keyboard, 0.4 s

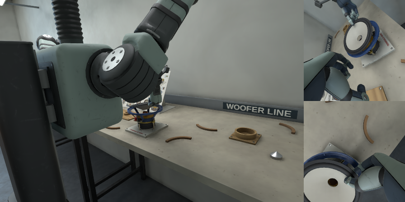R -18 201 791, -42 60 69, 31 80 -51, 0, tips 14 32 104, 14 44 105, 5 38 53, -8 36 47. L -188 180 969, 1 100 1, -92 0 39, 27, tips 13 -12 91, 13 -66 92, 5 -37 62, -9 -34 55. Base. Camera 351, -2 23 97, 100 7 0

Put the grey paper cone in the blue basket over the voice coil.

R> f5 i2 j2 L> a1
